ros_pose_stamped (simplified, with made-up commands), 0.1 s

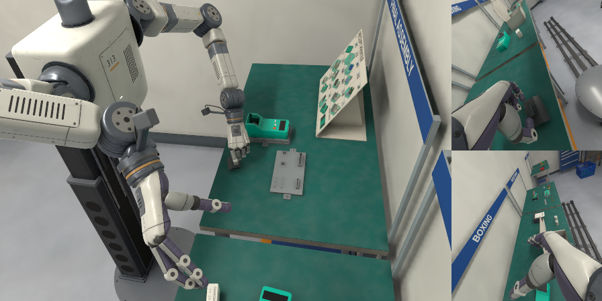R 490 -462 503, 83 4 -56, -11 -97 -23, 96, tips 15 -12 123, 21 106 124, 4 106 125, -13 107 122, -28 104 102. L 352 190 31, 0 0 -100, -31 95 0, 24, tips 16 -20 106, 17 -74 108, 6 -43 74, -10 -40 66, -21 -39 60. Camera 618 -739 961, -23 70 -68, 97 22 -9
right_pose: {position: {x: 0.4904, y: -0.4615, z: 0.5027}, orientation: {x: -0.877, y: 0.103, z: -0.462, w: 0.076}}
right_gripper: {position: 0.0960}
right_thumb: {thumb_x: 0.0149, thumb_y: -0.0120, thumb_z: 0.1231}
right_index: {index_x: 0.0211, index_y: 0.1057, index_z: 0.1242}
right_middle: {middle_x: 0.0039, middle_y: 0.1063, middle_z: 0.1253}
right_ring: {ring_x: -0.0125, ring_y: 0.1067, ring_z: 0.1216}
right_little: {little_x: -0.0281, little_y: 0.1044, little_z: 0.1022}
left_pose: {position: {x: 0.3525, y: 0.1903, z: 0.0307}, orientation: {x: 0.156, y: -0.988, z: 0.000, w: 0.000}}
left_gripper: {position: 0.0241}
left_thumb: {thumb_x: 0.0162, thumb_y: -0.0198, thumb_z: 0.1060}
left_index: {index_x: 0.0166, index_y: -0.0744, index_z: 0.1077}
left_middle: {middle_x: 0.0063, middle_y: -0.0434, middle_z: 0.0743}
left_ring: {ring_x: -0.0099, ring_y: -0.0402, ring_z: 0.0660}
left_little: {little_x: -0.0214, little_y: -0.0392, little_z: 0.0599}

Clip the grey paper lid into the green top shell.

right_pose: {position: {x: 0.4905, y: -0.4615, z: 0.5026}, orientation: {x: -0.877, y: 0.103, z: -0.462, w: 0.076}}
left_pose: {position: {x: 0.3525, y: 0.1903, z: 0.0197}, orientation: {x: 0.157, y: -0.988, z: 0.000, w: 0.000}}
left_gripper: {position: 0.0240}
left_thumb: {thumb_x: 0.0161, thumb_y: -0.0196, thumb_z: 0.1060}
left_index: {index_x: 0.0166, index_y: -0.0746, index_z: 0.1074}
left_middle: {middle_x: 0.0063, middle_y: -0.0435, middle_z: 0.0742}
left_ring: {ring_x: -0.0099, ring_y: -0.0402, ring_z: 0.0661}
left_little: {little_x: -0.0215, little_y: -0.0394, little_z: 0.0593}
